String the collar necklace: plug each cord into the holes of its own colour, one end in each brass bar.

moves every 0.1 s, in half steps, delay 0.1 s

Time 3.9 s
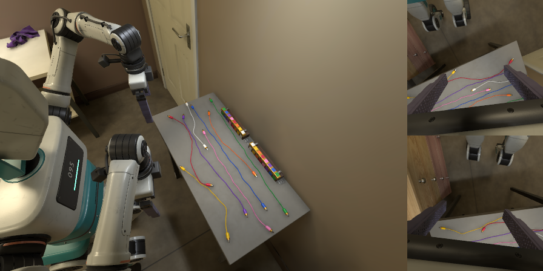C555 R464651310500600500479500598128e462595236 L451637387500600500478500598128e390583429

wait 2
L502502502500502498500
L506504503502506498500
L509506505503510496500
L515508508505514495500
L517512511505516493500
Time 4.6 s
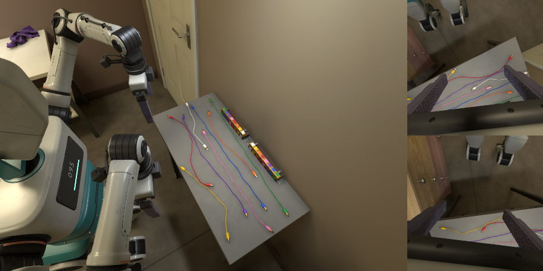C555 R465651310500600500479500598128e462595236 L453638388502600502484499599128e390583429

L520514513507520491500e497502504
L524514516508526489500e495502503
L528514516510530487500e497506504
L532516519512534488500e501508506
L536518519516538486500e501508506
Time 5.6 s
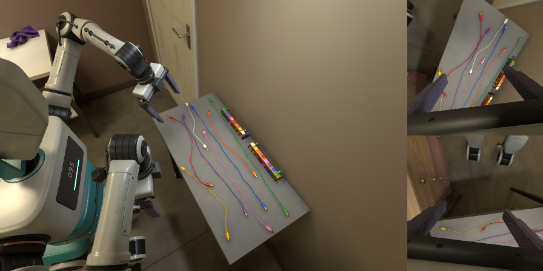C555 R464651310500600500479500598128e462595236 L470647397531594516545470584128e391587432

L547508509533562485500e499514510
L548504505537566483500e498516512
L549500499541568484500e498516512
L548496493545570484500e499516510
L544496486549572485500
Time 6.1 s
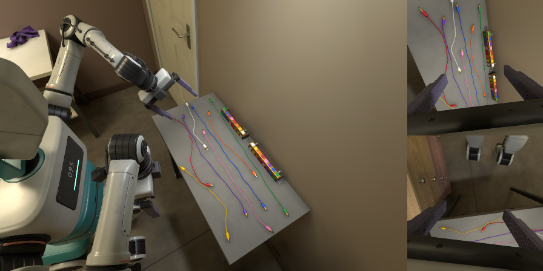C555 R464651310500600500479500598128e462595236 L483648398555581520575441530128e391591435

L542492478553574483500
L537488469557576482500
L530488458561576481500
L524486449566576479500
L517482440568576476500
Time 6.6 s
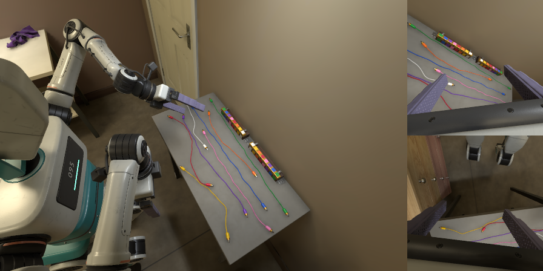C555 R465651310500600500479500598128e462595236 L494645388581559508550441437128e390596438

L512476429571578470500e494522513
L512458417573578460500
L515426411566576449500
L509404408557572444500e481506507
L495404412553568441500e477498505
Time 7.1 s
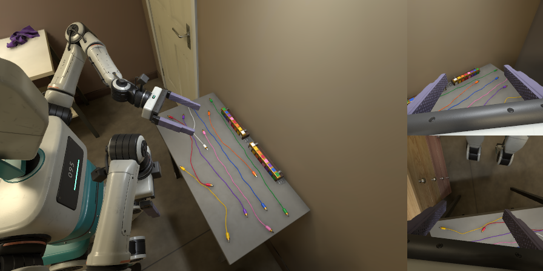C555 R465651310500600500479500598128e462595236 L498629366593527473474493404128e387600441

L474422415557566442500e477498505
L455452419562564446500e481502505
L442480425564562451500e485504504
L435502430558562460500
L431516435550560473500
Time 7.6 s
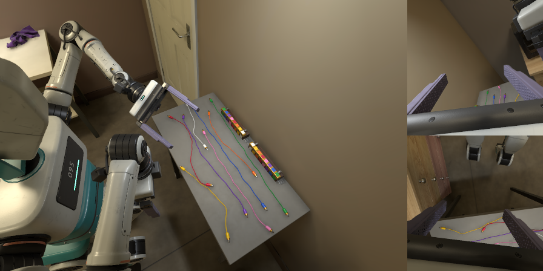C555 R464651310500600500479500598128e462595236 L487618346575513435440555442128e383599441

L429524443543556484500e510506501
L429536457540552492500e516508500
L434546478541548496500e518508501
L438550497543544496500e518510501
L445556514545540496500e516508500
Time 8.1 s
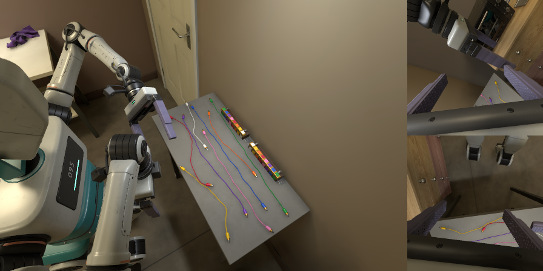C555 R465651310500600500479500598128e462595236 L469627335539538416434575503128e385600441

L453558530545534498500e516506498
L461556545544530500500e516506498
L469552558544524502500e514506498
L476548567544520502500e514506498
L481542572544516504500e514504498
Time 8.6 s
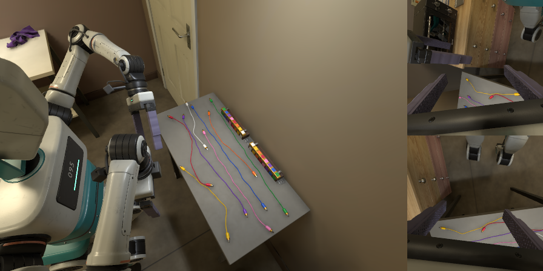C555 R464651310500600500479500598128e462595236 L458642347517570431442564551128e389602442

L487536577542514504500e514506498
L490530581540510504500e512506498
L492522582538506506500e512506500
L492514580536504505500e512504498
L495512576534502505500e510504497
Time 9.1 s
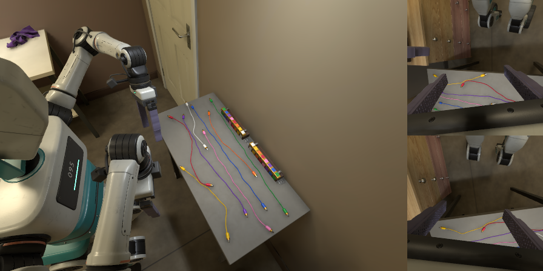C555 R464651310500600500479500598128e462595236 L455650368508591460446538575128e392604442

L494508572531500507500e512506498
L494502568527498506500e508504499
L495498562525498506500e508504499
L494496556523498505500e506502499
L495496548519498505500e506504499
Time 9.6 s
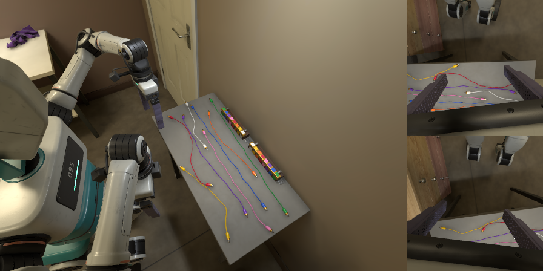C555 R464651310500600500479500598128e462595236 L453651387503599485445514582128e395606441

L494494542516498502500e504504501
L495496536514496502500e504504501
L496496528512496502500
L497498520508498503500
L498498512
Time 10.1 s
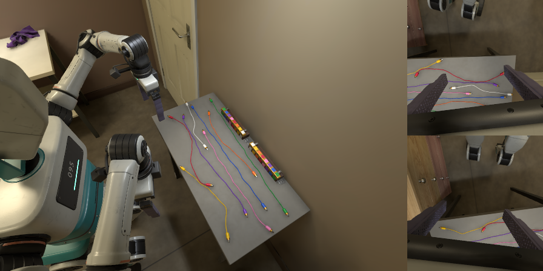C555 R464651310500600500479500598128e462595236 L452650397500600499442501582128e396607441

L499498504502500500500
hold
L500500500
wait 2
B503500503
B513500512
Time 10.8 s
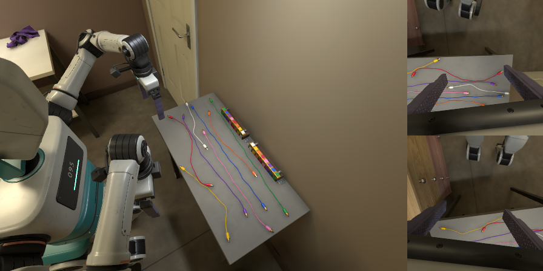C555 R464651310500600500479500598128e462595236 L452650398500600500442500582128e396607441

B527501524
B541501535
B552502544
R502502502 L500502502 B558502550
B560503553
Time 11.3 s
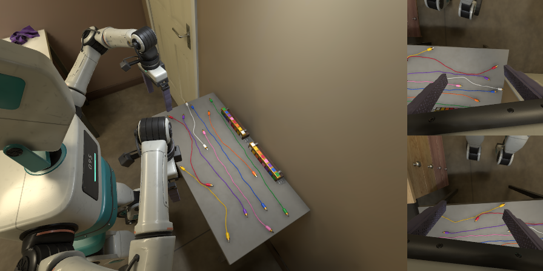C555 R483651326500600500467500594128e494595256 L460649412500600500433500574128e399607450

R500500502 B558503552
B554503547
B545502539
B534501530
L498498498 B520500518
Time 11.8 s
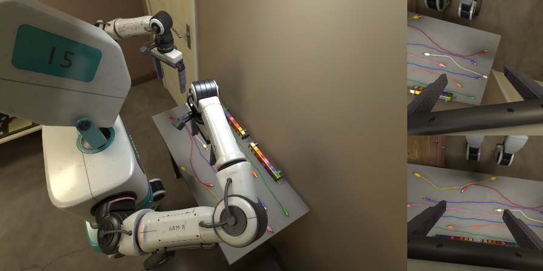C555 R505651353500600500452500588128e523595281 L468650434500600500422500562128e401607459

R497498495
L501498496
hold
L500500500
hold
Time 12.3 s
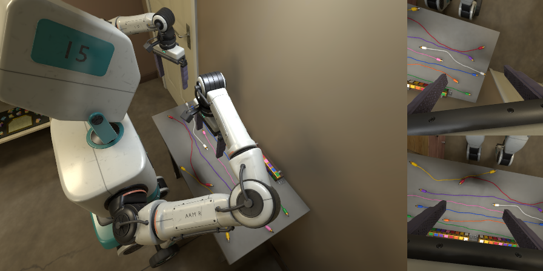C555 R508651357500600500449500586128e529595286 L469649437500600500420500560128e402607461

hold
R500500500
hold
hold
hold
R499508506500518500460 L503512507500486500460
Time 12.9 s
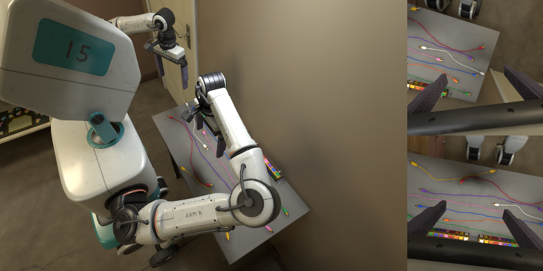C555 R508651358500600500449500586128e529595286 L469650437500600500420500560128e402607461

R498520514500536500460 L506526513500470500460
R498536530500552500460 L511548524500458500460
R496552542500564500500 L515566535500452500460
R493566549500568500500e496500544 L519578539500450500460
R492572551502568500460e493502549 L519580539500452500460
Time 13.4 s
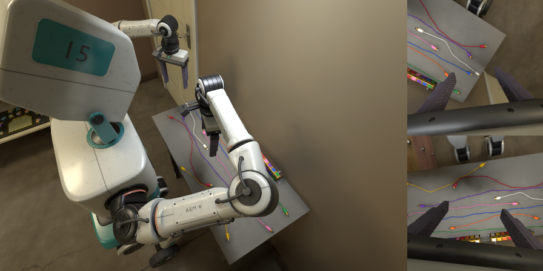C555 R508659364500600500484500599107e529595292 L471659442500600500406500534088e401610463

R494574554502568500460 L519578539500454500460
R494578554500570500460 L517578539500456498460
R494580556500570498460 L517580537502456498476e503520505
R492582555502568498460 L517580535502458500500e508516503
R494586554502568500475 L517580533500458500500
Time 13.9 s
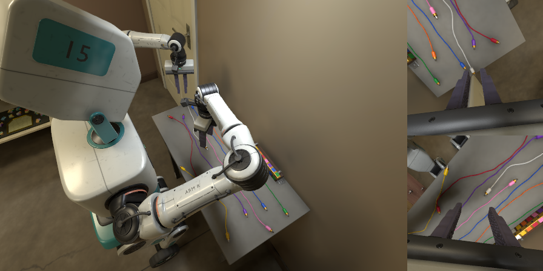C555 R506680378500600499548501588049e526598308 L476681453500600500400500490024e402617464

R495586548502566500500 L514578530500460498500
R497570536502550498500 L509564522500472498500
R497550520502530498500 L504544511500484498500
R499524508502514500500 L504522503
R500508502
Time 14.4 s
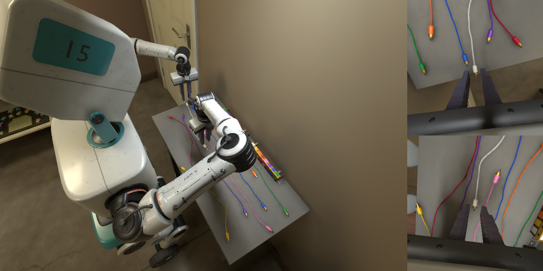C555 R504700389500600499585500553024e524607322 L479700459500600500408500461024e405623465

hold
hold
hold
hold
R500520500500492500500 L498522502500502500500
R498542502500488500500 L498544502500506500500
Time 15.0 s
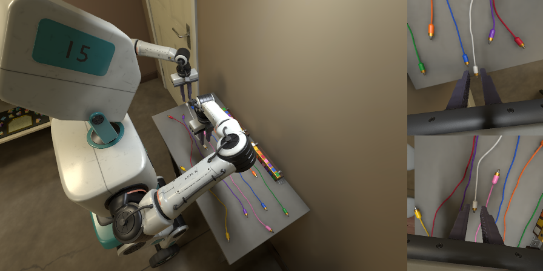C555 R505701389500600500585500553024e524608322 L479701459500600500408500461024e405624465

R498550502500492500500e500522514 L498550502
R500542500e498516512 L500542500
R500526498 L500526500
R500512500500500500476 L500512500500500500476
hold
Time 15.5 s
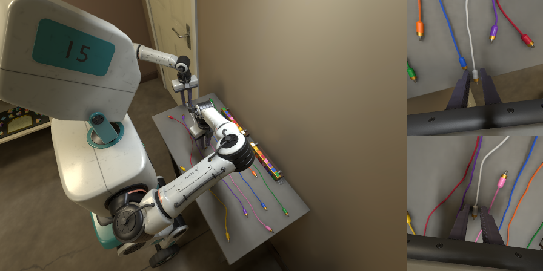C555 R504711389500600500582500557024e524612324 L479711460500600500407500463024e406627465

R500502500
L498504498
hold
hold
R502498500500498500500 L501502496
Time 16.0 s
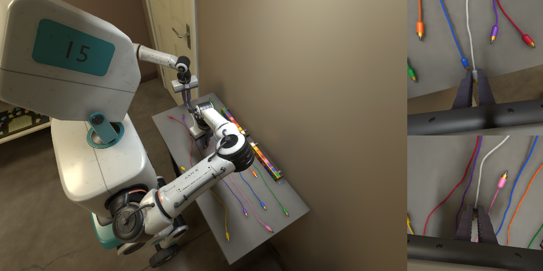C555 R504711389500600500582500557011e524612324 L479711460501600500407501463011e406627465

R506478503502492498500 L509484481500506500500
R512458504505484497500 L524462461503516496500
R527454494507466493500 L547454438503534490500e531478494
R542462486510448489500 L566460419502550486500e544480492
R551472483514440488500 L574472410501560482500e546484491
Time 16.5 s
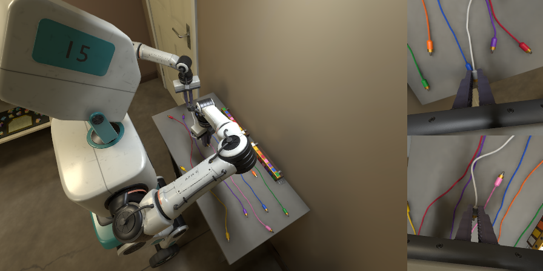C555 R507704389503600503573496568011e525608320 L485705452504600501403504476011e409624465

R556482480516438490500 L576480408499562480500
R557488480515440492500 L580486409497562481500
R559492480515440494500 L582492409495560481500
R563496481517440496500 L584496411493560481500
R563500481518438499500 L584498411490560482500
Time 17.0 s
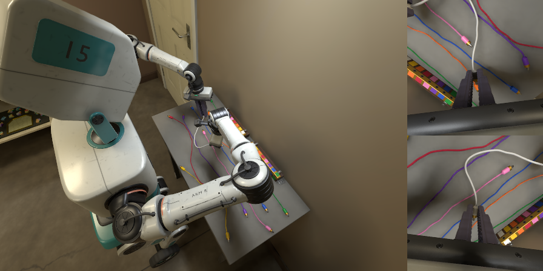C555 R523699384505598520524479595011e533609300 L506700427520598493408521532011e424623461

R567504482518438501500e517542424 L585502413488560484500
R571508482518438501500 L589508418488560484500
R576512489518438503500 L594512425486558486500
R578518495518442505500 L593516433488554488500
R564520505512462504500 L577518457491534491500
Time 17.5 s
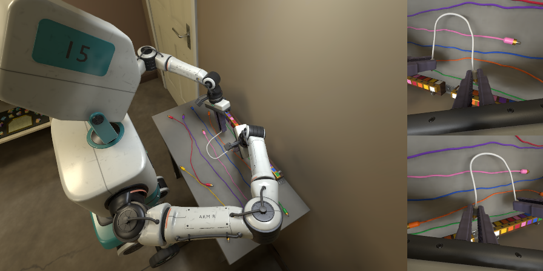C555 R541700379487593535470462588011e538623283 L530701404523593470442538572011e445632451

R545516513 L555518482497514495500
R521508511 L529508496
hold
L500500502
hold
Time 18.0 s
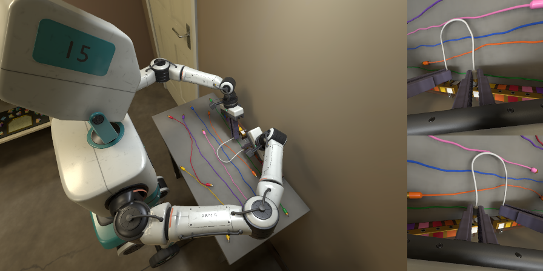C555 R552704381479590537457457579011e538630287 L542704398520590462456543579011e456637441

R502500500500498500500
hold
R504500503 L506500503
R511500508 L515502508
R519500511 L521502511
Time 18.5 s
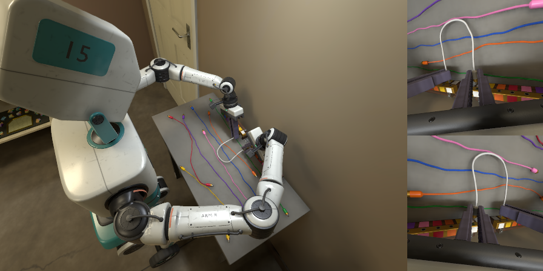C555 R552704381479590537456457579011e538630287 L543704398521590463456543579011e456637441

R523500511500502498500 L520502513500498498500
R522500513 L524500514503498496500
R530500517503504494500 L534500519503496494500
R532502519505504495500 L539502522503494492500
R534502519 L536504519503496490500
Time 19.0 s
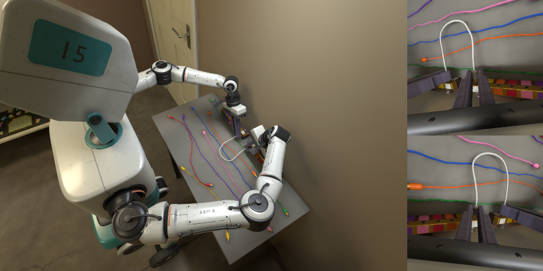C555 R555704383479591536456458580011e538631292 L546704400520591463456542579011e459638437

R530502517505504495500 L530504517503496490500
hold
hold
L536504517
R532502519507506493500 L540504520503494490500
hold
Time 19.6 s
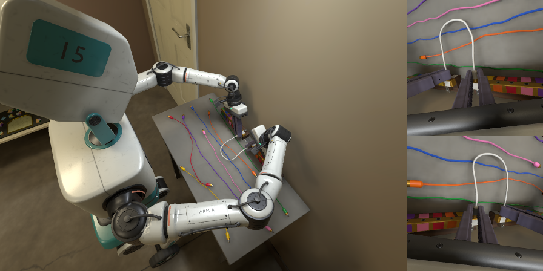C555 R556704383479591536456458579011e538632293 L547704401519591463456542579011e460638436

hold
R515502508505502497500 L519504509501496492500e490490513
R500502500502502500500 L502504500501498494500
R498502500 L498504498501498496500
R498502500
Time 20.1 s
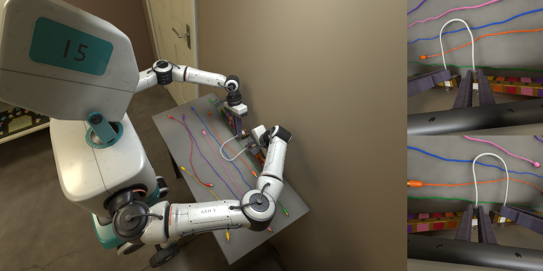C555 R556704383479591537456458579011e538631292 L547704401520591463456542579011e459636438

R498502500500500500500 L500504500500500500500
hold
R498502500500500502510 L500504498500500500513
R498502500500500502503 L500504500
R498498498 L502504500
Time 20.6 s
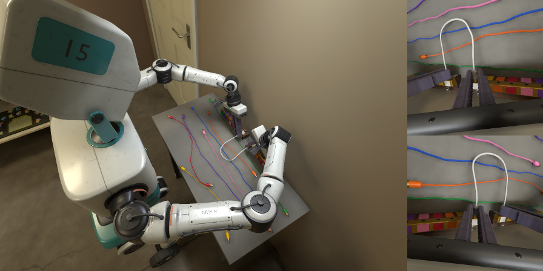C555 R556704383479590537456457579011e538631291 L547704401521591463456543579011e459636438

R499486492
R502468486496500497500
R491460476489500492500
R476462472481500489500
R468498483483500491500
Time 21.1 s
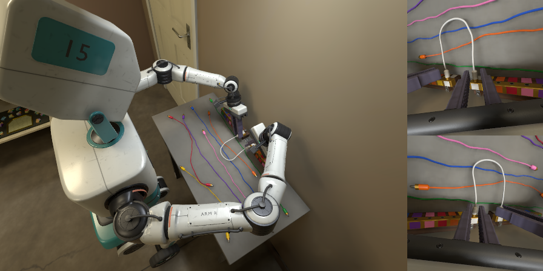C555 R554696378484594530455465582014e538624288 L547704401521591463456542579024e459637438

R468538497488500496500e498494514
R479548507
R489534508500498500494 L500500500
R495518503
R498506502500500500500
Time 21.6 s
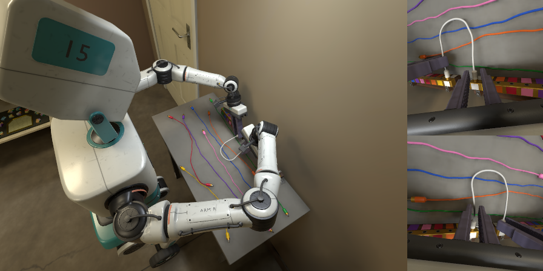C555 R549705379485596526453470583014e538625291 L547704401521591463456542579024e459637438

hold
hold
hold
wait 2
R506500503
R513500506
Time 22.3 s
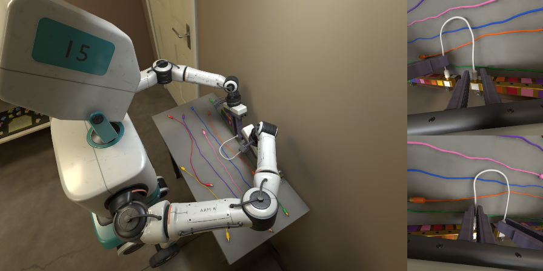C555 R549705379486596526454471584007e538625291 L547704401521591463456542579024e459637438

R524500514502502498500
R535500521503502494500
R536502519503502492500
R543500522505504491500
R534500517505504493500
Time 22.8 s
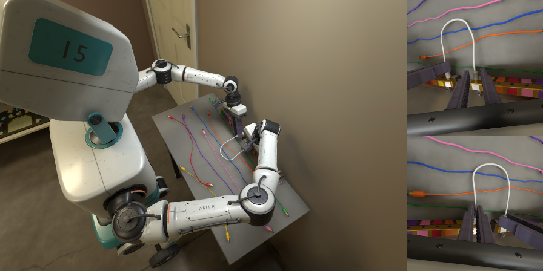C555 R551705381486596525453471584007e537627295 L546704400521591463456542579024e459637438

R521500509505504495497
R506500501505502497500
R495498495502500498505
R492482489
R489462480500500498521
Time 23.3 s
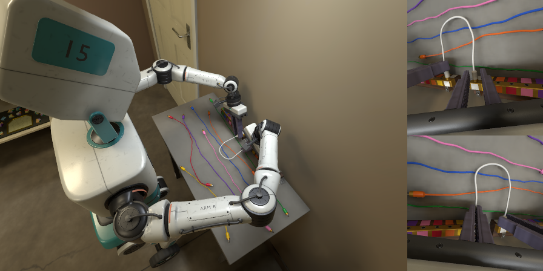C555 R551704380485596525454471584004e538626292 L547704401521591463456542579024e459637438

R490440472
R488436470e496462461
R491458480e496472475
hold
R500500498500500502500
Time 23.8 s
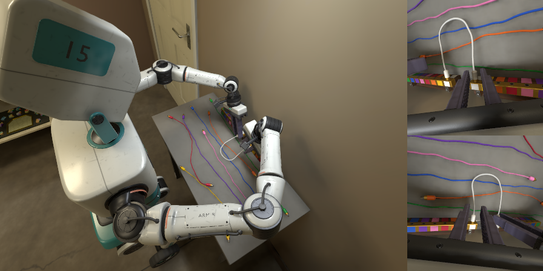C555 R548692374486596526453471583024e537619285 L547704400521591463456542579024e459637438

hold
R500500498500502500500 L496498499
R497500490498518500500 L477482495500496500500
R494500475494534497500 L455468489502490502500
R487500452492546497500 L439464477505470505500e453450546
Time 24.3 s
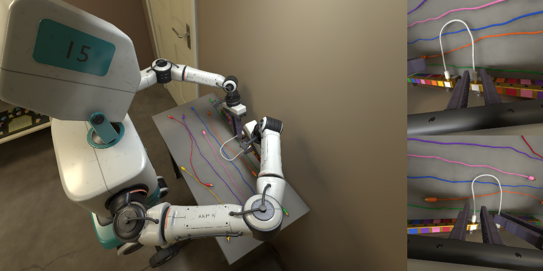C555 R548692373487596526458471586024e537618284 L545703400521591463455542579024e457636440

R484500433492552499500 L429470463509452507500e454430538
R480500418492558499500 L420478454509442509500e467428521
R477502408490562501500 L416484449508436513500e484430502
R474502399490562503500 L417488447506432515500e502438484
R475504393490562503500 L419492446506430515500
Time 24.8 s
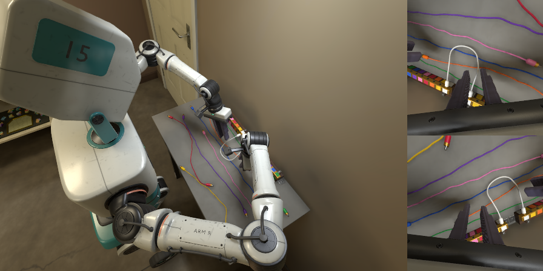C555 R543692352502598520511479597024e532611262 L523695389528595484419532549024e448616447

R474504391490564503500 L419496446504430517500
R473504393489562504500 L421498446502428516500
R473506393491562507500 L421500446500428516500
R473508393491562507500 L423502444497428518500e532470448
R474510391491562509500 L427506447495430518500
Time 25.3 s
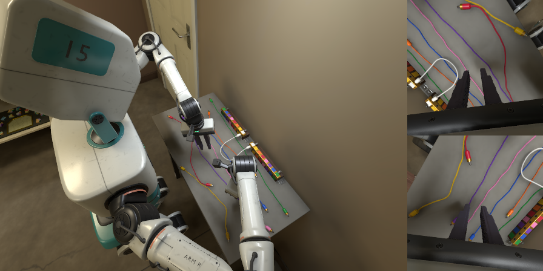C555 R536693325508599511559487580024e525614244 L504694376520598501402520495024e454607438

R474510391493562509500 L429508447496430516500
R473514393493564509500 L433512450492428515500
R475518395495564509500 L437516450490428513500
R479522412495556509500 L447520460490440511500
R484524441495540507500 L466522473493458507500
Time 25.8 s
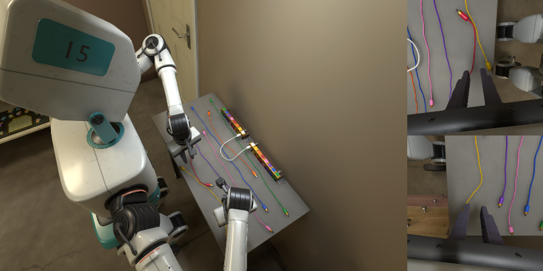C555 R529696297504600502594496533024e507630222 L485697362504600503425505434024e460604427

R494520469495522505500 L484520487495476505500
R498510488 L493510495
hold
R500500500500500500500
hold
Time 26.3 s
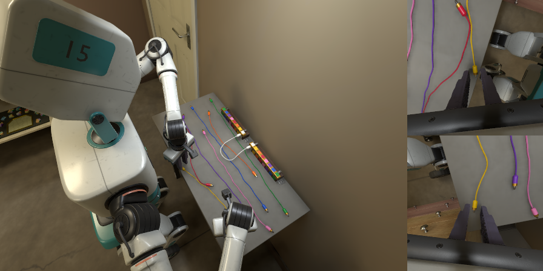C555 R526700288500600500599500514024e501635218 L479700358500600500440500420024e462605425

R502512500 L502512502500502500500
R500534502500496500500 L502534502500506500500
R498548502 L500548500500506500500e513520492
R500546500 L500548500e511516492
R500534500 L502534500e509516493
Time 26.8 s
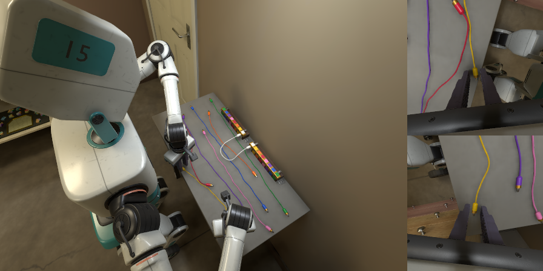C555 R526707289499600500599501516024e501635218 L480707358499600500438500422024e464608425

R500518500 L500518500
R500508500500500498476 L500508500500500500476
hold
R500500500
hold
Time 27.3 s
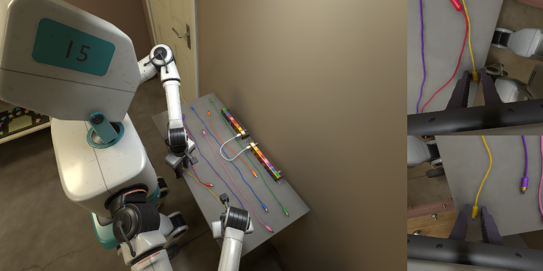C555 R526712288500600500599500516024e501635218 L480712358499600500437500422016e465611424

hold
hold
R503488510500496500500 L508488503500504498500
R504468529500488498500 L521468507503512496500
R510458554503472494500 L536456517505530495500
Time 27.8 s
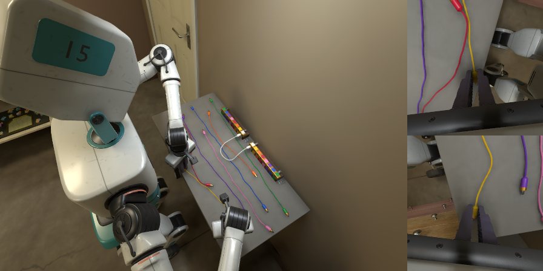C555 R527711289500600500599500517011e502635219 L480711358500600500437500423011e465610424

R517460579503450490500e564464546 L550460532507552493500
R523468594506434487500e565462556 L558470543508566489500
R524478600510430487500 L561478549508570487500
R526484599512430488500 L561484551506572485500
R526490599514430488500 L561490553505572482500
